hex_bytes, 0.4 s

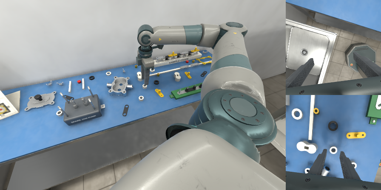R 13 470 519, 0 100 0, 32 0 -95, 42. L -617 224 -124, 0 100 0, 72 0 70, 128. Base. Head -44 49. Camera 531, 0 76 65, 100 0 0

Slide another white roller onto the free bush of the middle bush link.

7F9803958800800800AB7800800800800800800000800800800800800
